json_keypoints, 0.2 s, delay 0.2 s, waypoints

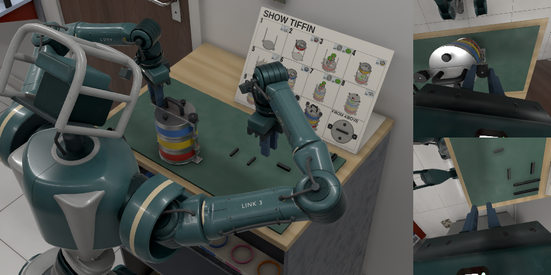R 390 -241 198, 0 0 -100, 100 -1 0, 20. L 394 131 172, 1 -1 -100, 33 94 0, 26. Base. Camera -457 -809 1177, 55 49 -68, 63 -77 -6
{"right": {"points": [389.9, -240.8, 318.0, 370.0, -240.7, 198.0, 410.1, -240.9, 198.0]}, "left": {"points": [392.7, 132.1, 291.6, 401.9, 152.8, 171.5, 386.6, 109.2, 171.7]}, "base": [0.0, 0.0, 0.000]}

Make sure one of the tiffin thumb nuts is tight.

{"right": {"points": [389.9, -239.5, 318.2, 369.9, -240.3, 198.2, 410.0, -240.5, 198.2]}, "left": {"points": [392.7, 131.8, 289.6, 397.7, 147.9, 169.6, 391.1, 114.7, 169.7]}, "base": [0.0, -0.3, 0.000]}
